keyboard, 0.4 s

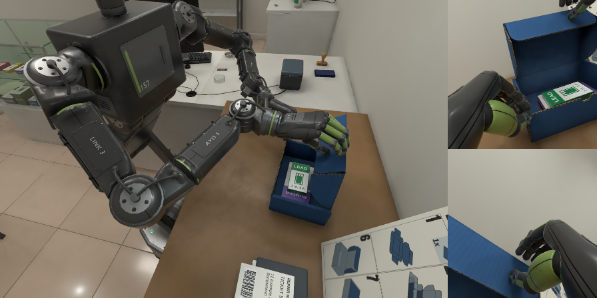R 234 377 360, 70 66 -28, 61 -75 -24, 23, tips 15 26 124, 21 64 125, 4 64 125, -13 64 121, -27 67 109. L 186 523 551, 13 79 -59, -87 38 32, 0, tips 16 -41 123, 21 -56 125, 4 -56 124, -13 -58 122, -27 -60 110. Base. Camera 609, -4 72 69, 100 6 0

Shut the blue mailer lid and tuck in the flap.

R> d12 r2 s5 i6 j16 z43 thumb 0 -18 -2 index 0 14 0 middle 0 15 0 ring 0 13 0 little 0 14 0 L> thumb 0 -3 -1 index 0 2 -1 middle 0 1 0
